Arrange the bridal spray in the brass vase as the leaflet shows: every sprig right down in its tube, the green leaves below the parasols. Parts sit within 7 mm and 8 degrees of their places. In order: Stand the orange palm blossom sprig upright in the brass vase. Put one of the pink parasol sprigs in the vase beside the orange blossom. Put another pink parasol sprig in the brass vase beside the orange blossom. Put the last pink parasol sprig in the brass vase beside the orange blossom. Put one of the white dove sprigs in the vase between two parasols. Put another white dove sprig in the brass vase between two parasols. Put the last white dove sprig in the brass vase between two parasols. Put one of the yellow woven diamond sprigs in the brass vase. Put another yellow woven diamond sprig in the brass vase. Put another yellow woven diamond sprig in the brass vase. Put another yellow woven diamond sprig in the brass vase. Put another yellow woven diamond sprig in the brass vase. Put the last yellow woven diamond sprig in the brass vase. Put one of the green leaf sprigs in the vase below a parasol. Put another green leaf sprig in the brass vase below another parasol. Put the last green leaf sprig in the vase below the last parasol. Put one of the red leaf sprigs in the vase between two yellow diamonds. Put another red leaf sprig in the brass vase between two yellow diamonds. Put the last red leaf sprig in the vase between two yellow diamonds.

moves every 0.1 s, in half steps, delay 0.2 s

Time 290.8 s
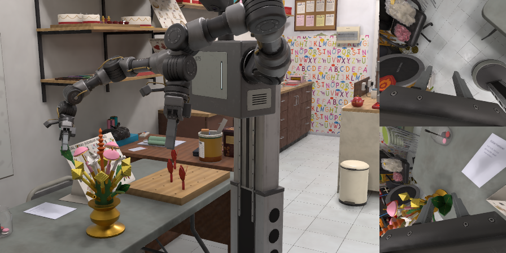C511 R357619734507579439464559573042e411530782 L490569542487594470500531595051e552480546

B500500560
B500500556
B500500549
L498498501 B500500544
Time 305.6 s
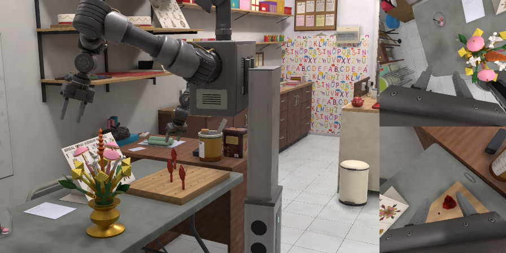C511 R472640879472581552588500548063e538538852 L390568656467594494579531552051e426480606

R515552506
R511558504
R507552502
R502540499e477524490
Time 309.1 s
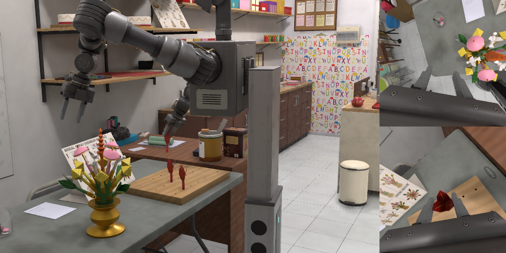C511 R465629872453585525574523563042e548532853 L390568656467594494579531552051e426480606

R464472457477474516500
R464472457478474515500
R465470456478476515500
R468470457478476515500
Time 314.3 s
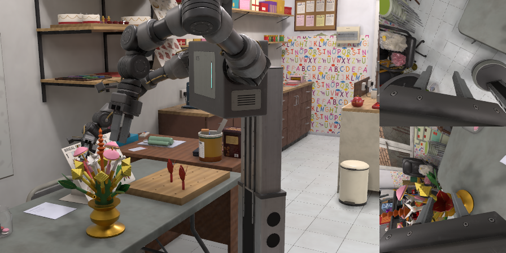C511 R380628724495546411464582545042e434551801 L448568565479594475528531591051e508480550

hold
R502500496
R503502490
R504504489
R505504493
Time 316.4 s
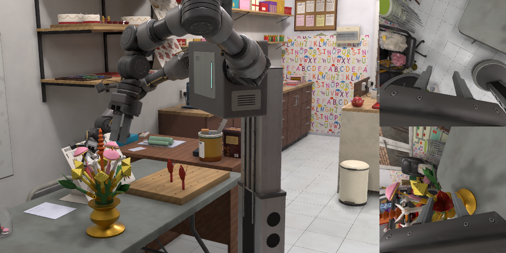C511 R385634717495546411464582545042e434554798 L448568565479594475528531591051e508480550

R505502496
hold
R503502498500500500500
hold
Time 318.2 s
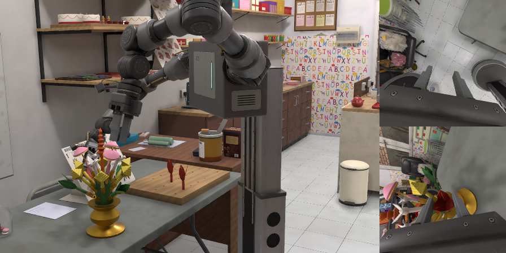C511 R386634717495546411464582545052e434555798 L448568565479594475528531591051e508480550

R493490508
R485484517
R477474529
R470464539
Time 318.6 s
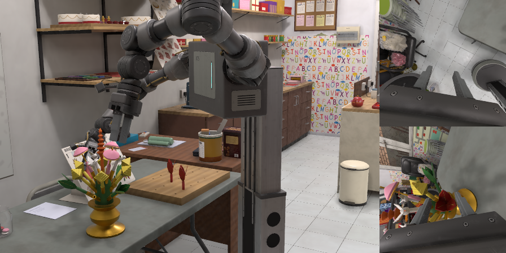C511 R385634717495546411464582545057e434555798 L448568565479594475528531591051e508480550

R465456549503500500500
R468452553508498501500
R490452554518496503500
R517460550528494506503
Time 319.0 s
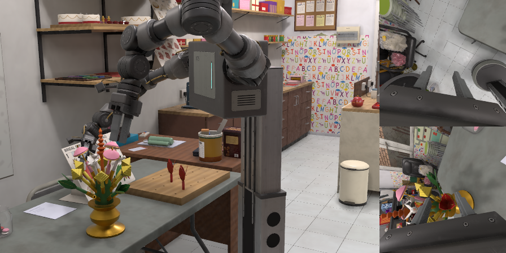C511 R379627725495547412464582545057e434550801 L448568565479594475528531591051e508480550

R541472539532492505500
R558484531534490504506e516436533
R567498523534490504500e517448528
R569506519532490502500
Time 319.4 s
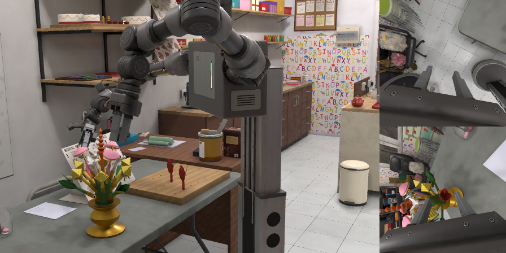C511 R381618735496561421460571557058e436536809 L448568565479594475528531591051e508480550

R565512515530490502500
R557512511528492503500
R546512507522492503500
R533510507516494500500
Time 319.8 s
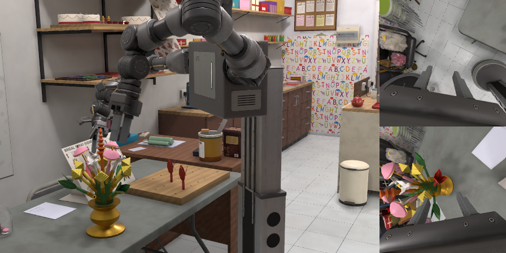C511 R395619739499578437454556569063e439528814 L448568565479594475528531591051e508480550

R518506503508498501500
hold
hold
hold
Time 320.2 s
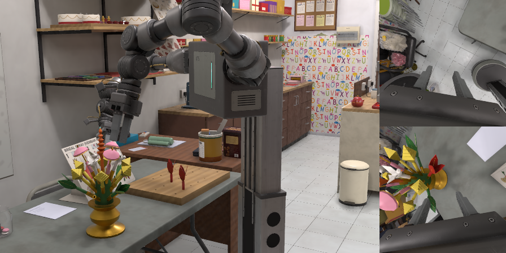C511 R402621741500585447450546574063e440526815 L448568565479594475528531591051e508480550

R500500500
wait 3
B500500499
B500500493
B500500482
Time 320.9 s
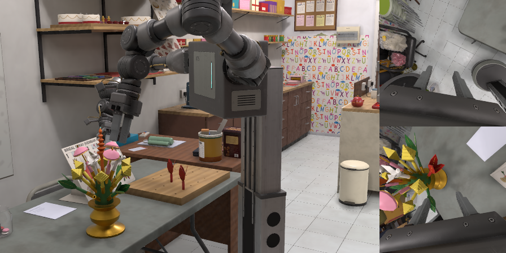C511 R403621741500585447450546574063e440526815 L448568565479594475528531591051e508480550

R500502500 B500500468
R500502503 L498498504 B500500457
L498498507 B500500448
R501500504 B500500440
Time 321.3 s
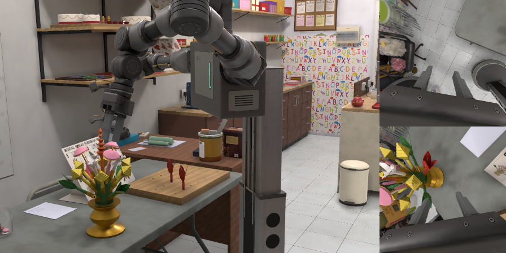C511 R406621750496585447456546577063e446526820 L440568572477594476534531589051e501480553

R502500503 L500500503 B500500433
B500500428
B500500426
L500498500 B500500423
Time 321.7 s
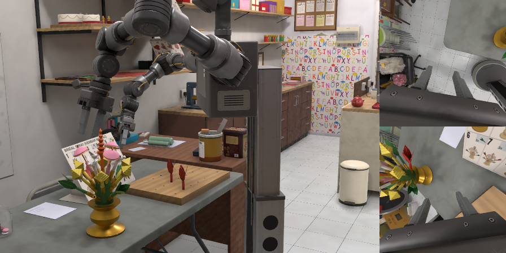C511 R420621776486585449471546584063e471527836 L418568595473594481551531581051e476480563

B500500424
R501500502 B500500429
B500500435
B500500440
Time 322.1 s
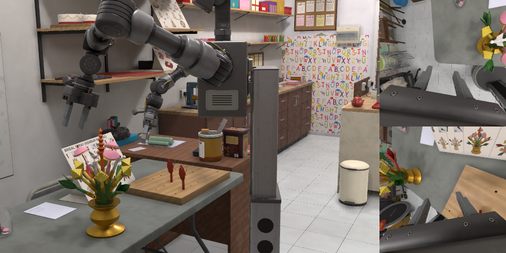C511 R443621803474585454491546588063e507527849 L399568627469594488568531567051e448480583

B500500450
R498498497 B500500460
L500502497 B500500472
B500500484
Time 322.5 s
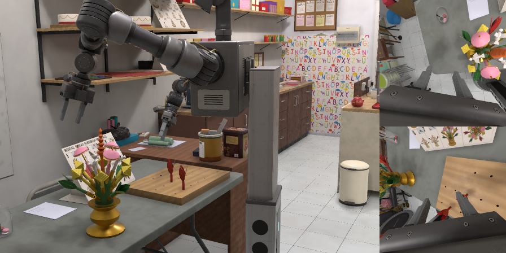C511 R464621819467585459507546589063e536527853 L390568653468594493578531554051e430480602

R498498497 L501500494
hold
hold
hold
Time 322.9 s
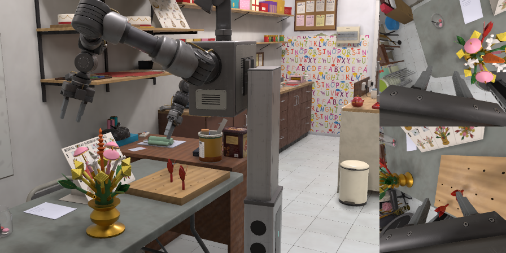C511 R468621822465585460510546588063e545527853 L389568659467594494580531551051e425480609

L500500500
hold
hold
hold
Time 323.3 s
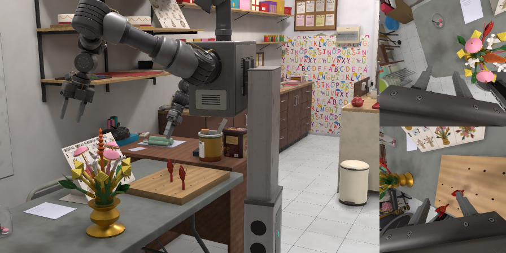C511 R468621821465585460510546588063e545526853 L389568658467594494580531551051e425480608

R511500481506498495500
R524504463514494492500
R537508440520492487500
R544512424525492483500
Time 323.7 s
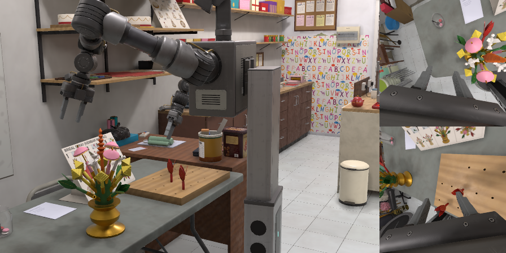C511 R470621819468587462510543590063e544526853 L389568658467594494580531551051e425480608

R546518417528490480500
R548522419529490479500e403500480
R545530425529492479500e382506471
R545538431528492480500e371518457
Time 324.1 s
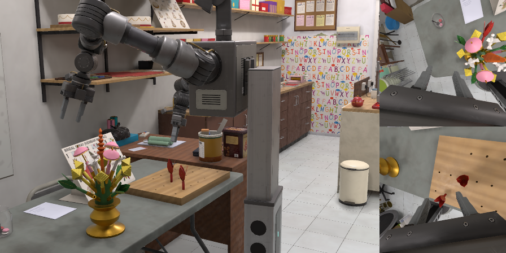C511 R479625803481595477508525597063e536526852 L389568658467594494580531551051e425480608

R539548443523492481500e378534446
R532552459519494482500e406554447
R521550475513496487500e443556461
R511542488508498494500
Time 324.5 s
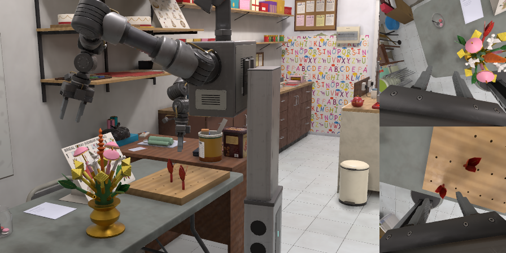C511 R487633790495600495505505600063e511530844 L389568658467594494580531551051e425480608

R505524496
hold
R500500500
R500500500
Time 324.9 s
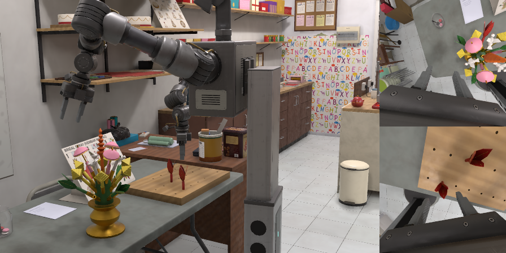C511 R489640788500600500504500600063e503539839 L389568658467594494580531551051e425480608

hold
R500510500
R499528498
R498546497
R499558498
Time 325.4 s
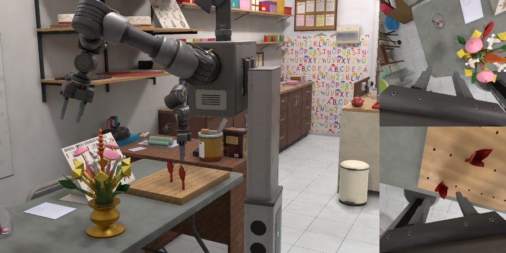C511 R489641788500600500504500600063e503539839 L389568658467594495580531551051e425480608

R499556498
R500546500
R500534500
R500524500
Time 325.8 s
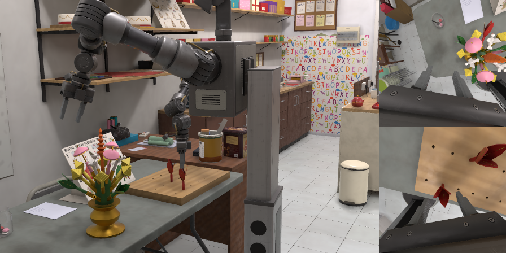C511 R489652787500600500504500600063e504547837 L389568658467594494580531551051e425480608

R500516500e498506497
hold
hold
hold
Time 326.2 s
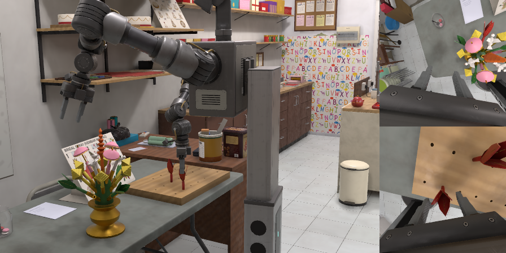C511 R489658787500600500504500600063e504551835 L389568658467594494580531551051e425480608

R500500500500500500460
R500500500500500500460
R500500500500500500460
R500498500500500500460
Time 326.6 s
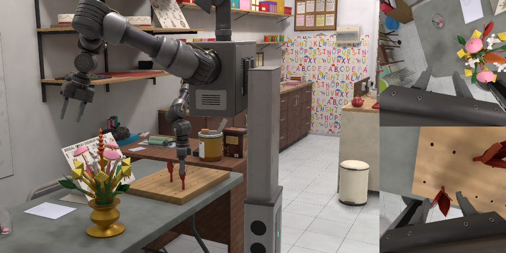C511 R489658787500600500504500600062e504551835 L389568658467594494580531551051e425480608

R500498500500500500460
R500500500500500500490
R502500499500500500490
R502500499500500500490
hold
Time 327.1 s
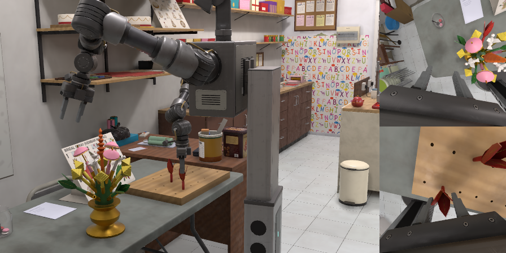C511 R489658787500600500504500600042e504551835 L389568658467594494580531551051e425480608

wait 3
R500484500
R500466500
R500442500500500503500
R498426497499502506500
